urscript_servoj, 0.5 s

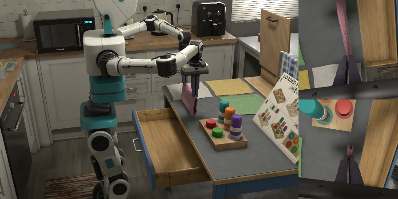R joints 100 41 -95 94 -83 90 -38, 493 -200 1011, 1 0 -100, -100 -2 -1, 5. L joints 104 12 -102 81 108 -78 -24, 489 -5 1010, 0 -11 -99, -100 -2 0, 5. Torso joints 398. Base. Camera 3 -1851 1776, 13 90 -42, 99 -16 -3
servoj([1.7410, 0.7100, -1.6603, 1.6439, -1.4487, 1.5765, -0.6638]) # right
rq_move(245) # right
servoj([1.8178, 0.2153, -1.7768, 1.4058, 1.8788, -1.3663, -0.4103]) # left
rq_move(245) # left
set_torso([0.398])
set_base([0.000, 0.000, 0.0000])

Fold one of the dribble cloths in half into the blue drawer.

servoj([1.7560, 0.8677, -1.6585, 1.9106, -1.4412, 1.5788, -0.5537]) # right
rq_move(243) # right
servoj([1.8600, 0.2270, -1.7810, 1.6254, 1.8776, -1.3159, -0.2137]) # left
rq_move(244) # left
set_base([0.000, 0.000, 0.0002])
